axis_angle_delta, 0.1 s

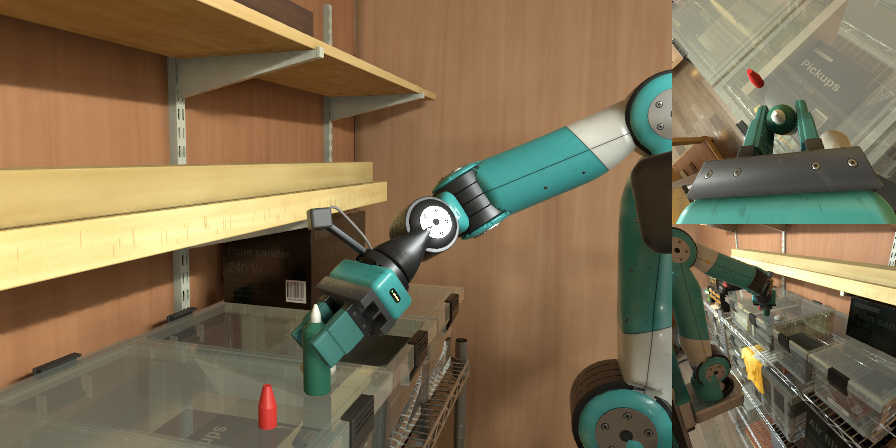R 546 77 212, 46 64 -61, 80 -60 -2, 29. Camera 295 678 413, 35 -93 -11, -93 -36 0

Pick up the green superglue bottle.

position: 0.0 0.0 -0.2; rotation: -0.66 -0.76 0.01 1.1; gripper: 2.5
